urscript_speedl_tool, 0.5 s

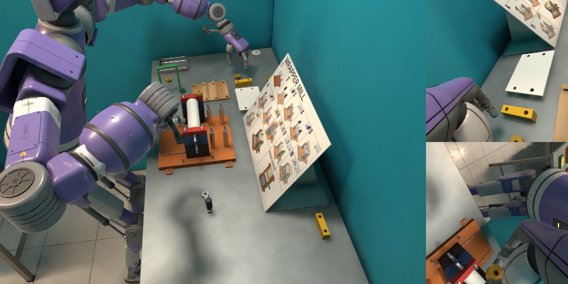R -143 615 684, 44 58 68, -86 50 12, 9, tips 16 29 124, 15 63 126, 7 44 63, -10 42 56. L 48 806 1241, 0 100 0, -82 0 58, 36, tips 15 -12 125, 15 -82 126, 6 -43 74, -10 -40 66. Base. Camera 878, -5 71 70, 100 7 0

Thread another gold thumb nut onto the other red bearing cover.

speedl(in_tool([-0.160, -0.031, 0.116, -0.29, -0.71, 0.06]), a=5) # right
rq_move(255) # right
set_thumb([0.000, 0.000, 0.000]) # right
set_index([0.000, 0.000, 0.000]) # right
set_middle([0.000, 0.000, 0.000]) # right
set_ring([0.000, 0.000, 0.000]) # right
speedl(in_tool([0.000, 0.000, 0.000, 0.00, 0.00, 0.00]), a=5) # left
rq_move(160) # left
set_thumb([0.000, 0.000, 0.000]) # left
set_index([0.000, 0.000, 0.000]) # left
set_middle([0.000, 0.000, 0.000]) # left
set_ring([0.000, 0.000, 0.000]) # left
set_base([0.000, 0.000, 0.000])
